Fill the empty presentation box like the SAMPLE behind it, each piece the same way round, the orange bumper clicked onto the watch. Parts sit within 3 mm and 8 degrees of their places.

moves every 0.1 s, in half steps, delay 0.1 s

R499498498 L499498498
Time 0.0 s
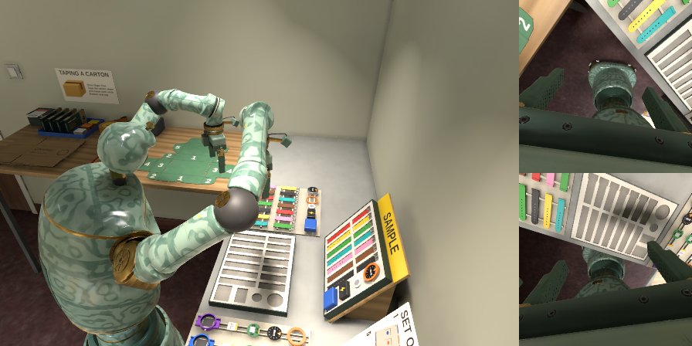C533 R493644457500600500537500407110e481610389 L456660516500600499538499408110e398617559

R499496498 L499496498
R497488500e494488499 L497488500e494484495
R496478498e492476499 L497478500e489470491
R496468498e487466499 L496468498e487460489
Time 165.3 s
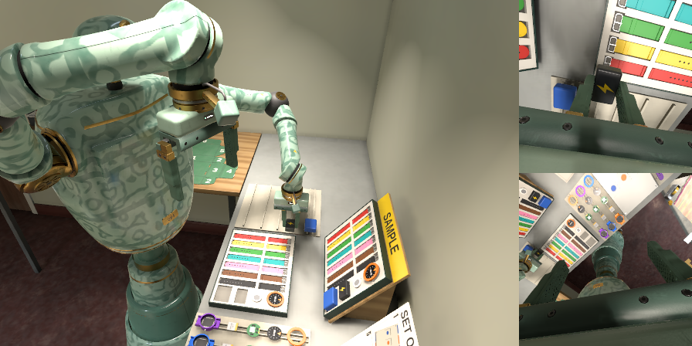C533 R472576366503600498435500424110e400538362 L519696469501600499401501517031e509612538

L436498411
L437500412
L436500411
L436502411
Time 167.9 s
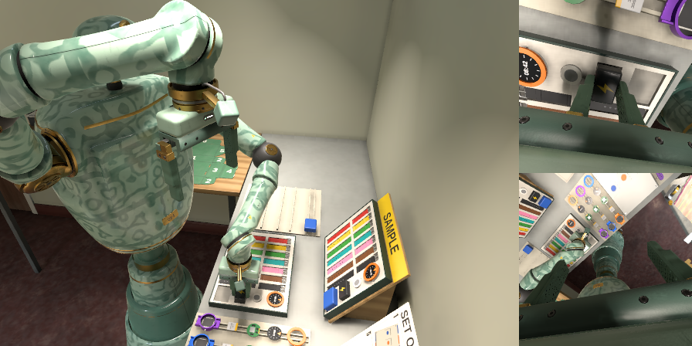C533 R472576366503600498435500424110e400538362 L479712414500600499401500517031e500631479

hold
hold
L498502501
L498504501500500500510
L500504500500500500506
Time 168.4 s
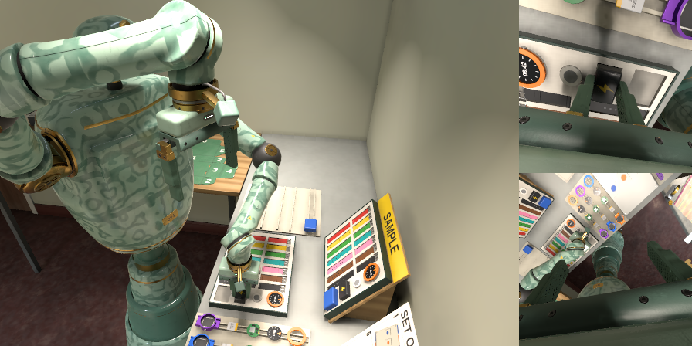C533 R472576366503600498435500424110e400538362 L479713414500600499401500516031e500632479

hold
hold
hold
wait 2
L498486501
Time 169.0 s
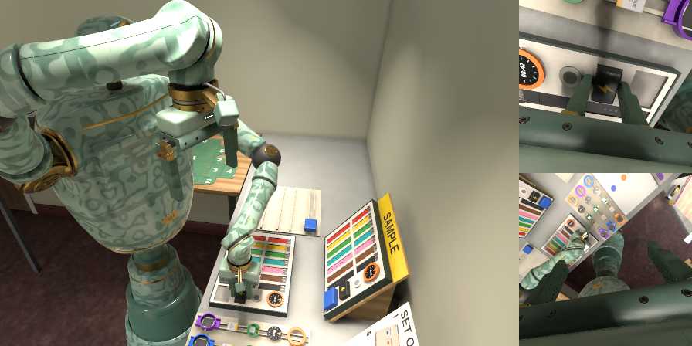C533 R472576366503600498435500424110e400538362 L479713414500600499401500516037e499632479

L500472503
L507456510
L518446522e532460521
L537446545
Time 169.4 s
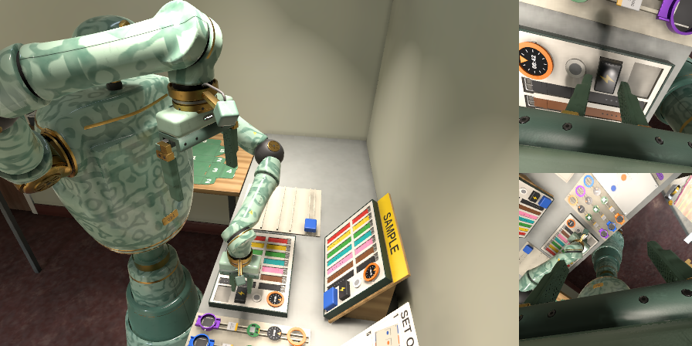C533 R472576366503600498435500424110e400538362 L480706415500600499401500517037e502629480

L552456566500500500517
L564468579
L567480583
L568486584
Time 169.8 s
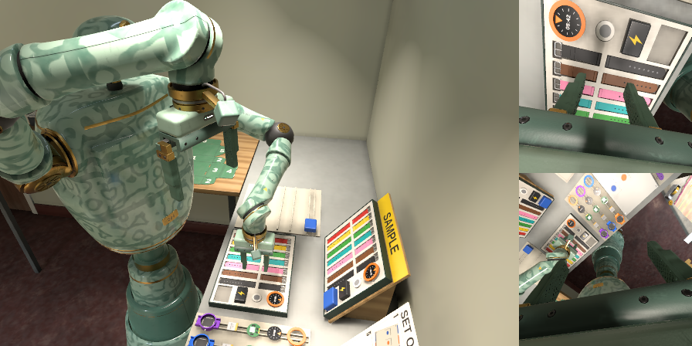C533 R472576366503600498435500424110e400538362 L492698429500600498401500517054e510621494

L567490583
L567492583
L567494583
L570494583
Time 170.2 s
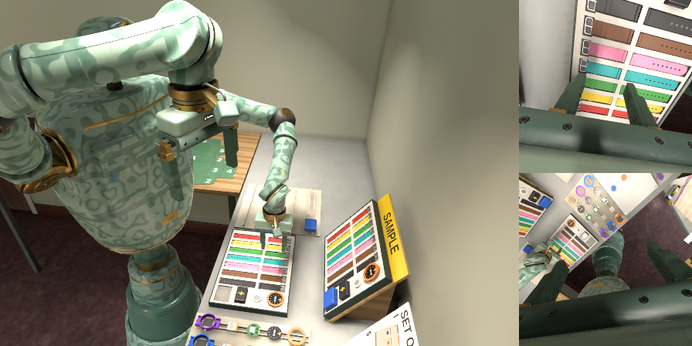C533 R472576366503600498435500424110e400538362 L507696447500600499401500517054e513617514

L568496584
L567498583
L567500583
L570502583502502499500
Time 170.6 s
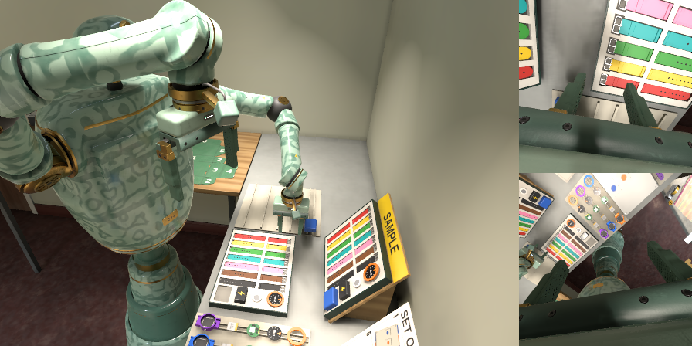C533 R472576366503600498435500424110e400538362 L522695465500600499401500517054e512613530

L567506583
L566512581
L562518576
L549530558
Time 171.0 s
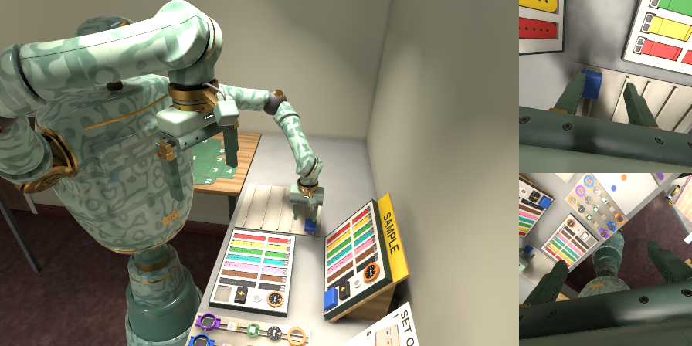C533 R472576366503600498435500424110e400538362 L536697482500600499402501518054e508611541

L534538540
L516536518
L505526506
L498514501
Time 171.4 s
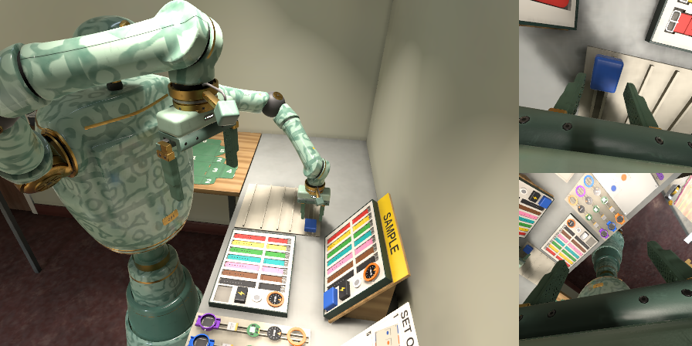C533 R472576366503600498435500424110e400538362 L542705490500600499402500518054e507613543

hold
hold
L500498500
L500500500
L500510500
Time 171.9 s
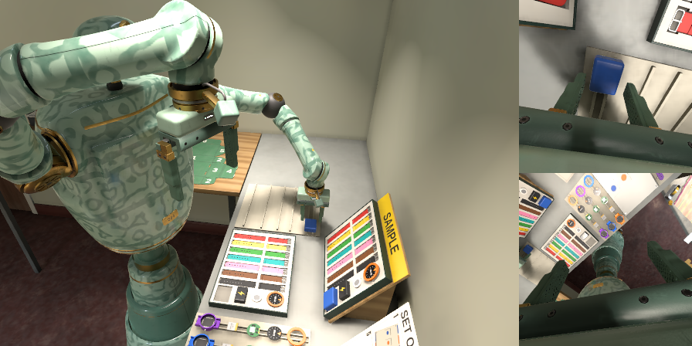C533 R472576366503600498435500424110e400538362 L542706490501600499402501518054e507614542

L497522500
L497528500500498500500
L499526498
L500518500
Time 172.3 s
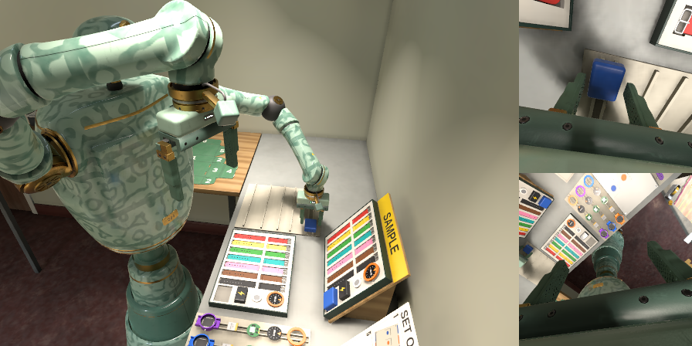C533 R472576366503600498435500424110e400538362 L542711490501600499401501517054e507616541

hold
hold
L500500500500500500486
L500500500
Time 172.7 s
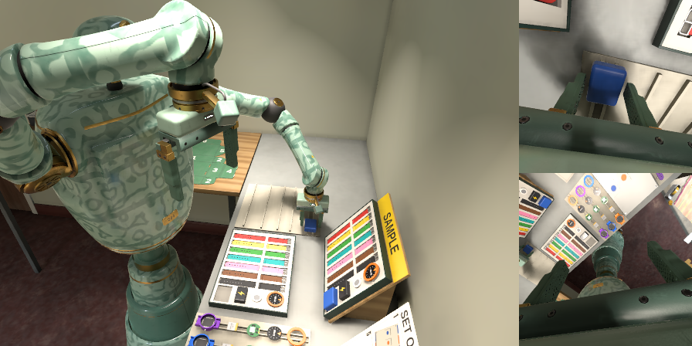C533 R472576366503600498435500424110e400538362 L542713490501600499401501517054e507618540

hold
hold
hold
L498498501500500500496
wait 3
L500486500500500500490
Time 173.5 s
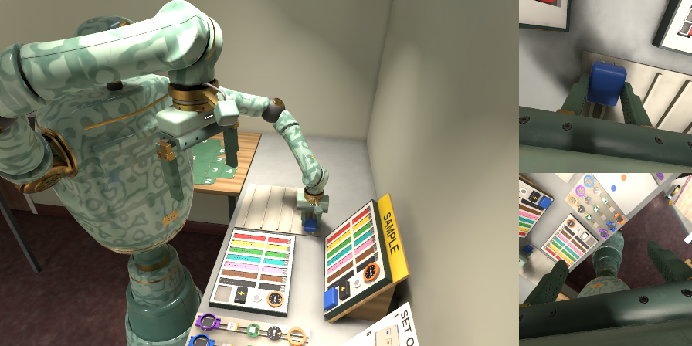C533 R472576366503600498435500424110e400538362 L542713490500600499401500517043e507618540

L499470498e503480508
L487454489e504472509
L472446475
L450450455
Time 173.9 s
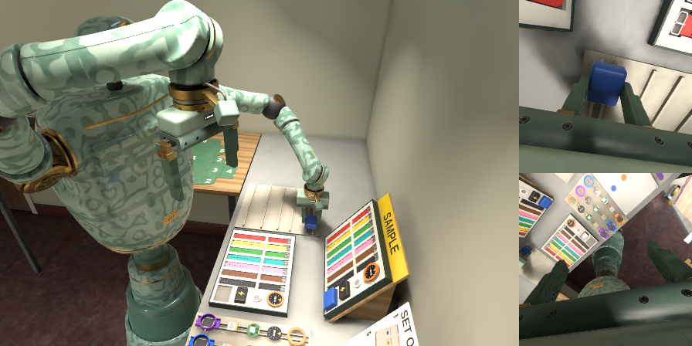C533 R472576366503600498435500424110e400538362 L541707489501600499401501517043e507614541

L432460433
L422472426
L418480421
L417488422
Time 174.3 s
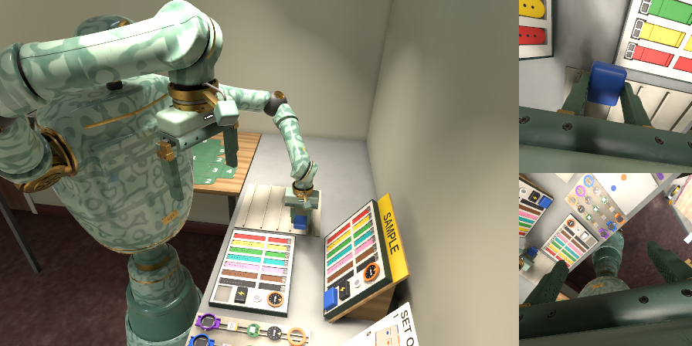C533 R472576366503600498435500424110e400538361 L528698476501600499401501517043e509612539

L417492422
L417494422
L416494420e514512423
L416496420
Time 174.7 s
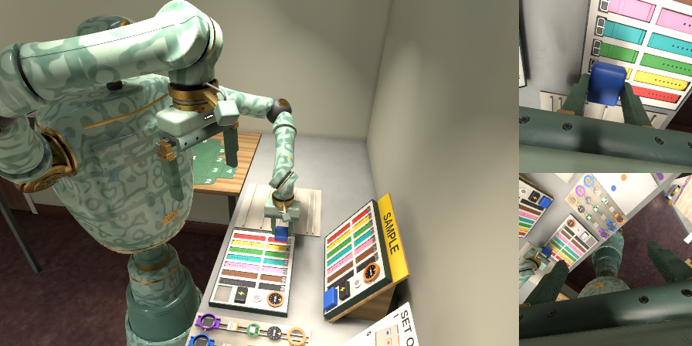C533 R472576366503600498435500424110e400538362 L510696459500600500401500517043e512615527

L418498421
L416500420
L418500424
L418502424
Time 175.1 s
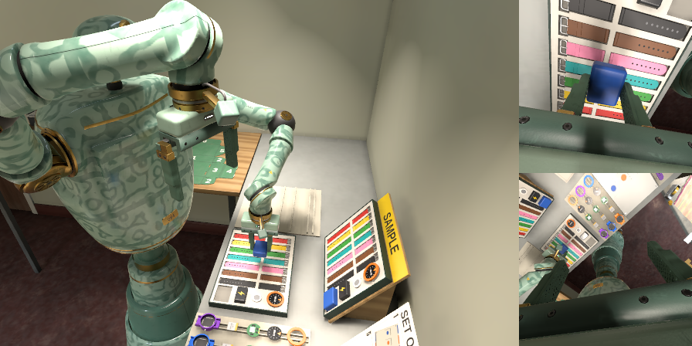C533 R472576366503600498435500424110e400538362 L492696442500600500401500517043e513619508

L418506421
L418512421
L423520427
L440532444
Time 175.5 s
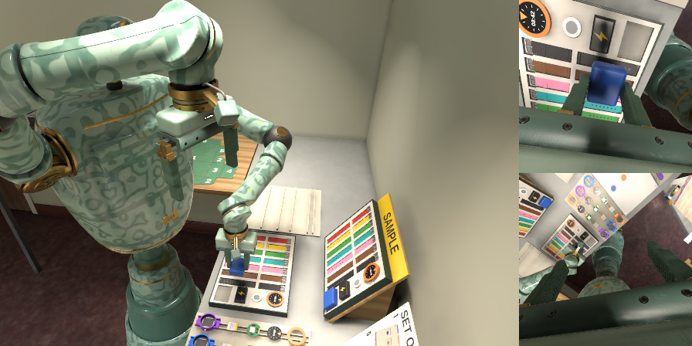C533 R472576366503600498435500424110e400538362 L477697427500600500401500517043e507623487

L459540463
L480538482
L495530496
L501518502
